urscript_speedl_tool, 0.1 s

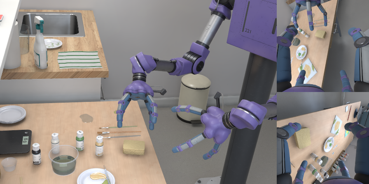R 56 908 1373, -2 70 -71, -72 -51 -48, 177, tips 0 -98 179, 98 0 179, 0 98 179, -98 0 179. L 261 832 1205, -55 67 50, 57 -13 81, 195, tips 0 110 179, 110 0 179, 0 -110 179, -110 0 179. Camera 1060, 3 48 87, 100 -7 0

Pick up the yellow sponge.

speedl(in_tool([-0.016, -0.009, 0.064, 0.00, 0.00, 0.00]), a=5) # right
rq_move(25) # right
set_thumb([0.000, 0.000, 0.000]) # right
set_index([0.000, 0.000, 0.000]) # right
set_middle([0.000, 0.000, 0.000]) # right
set_ring([0.000, 0.000, 0.000]) # right
speedl(in_tool([0.000, 0.000, 0.000, 0.00, 0.00, 0.00]), a=5) # left
rq_move(0) # left
set_thumb([0.000, 0.000, 0.000]) # left
set_index([0.000, 0.000, 0.000]) # left
set_middle([0.000, 0.000, 0.000]) # left
set_ring([0.000, 0.000, 0.000]) # left
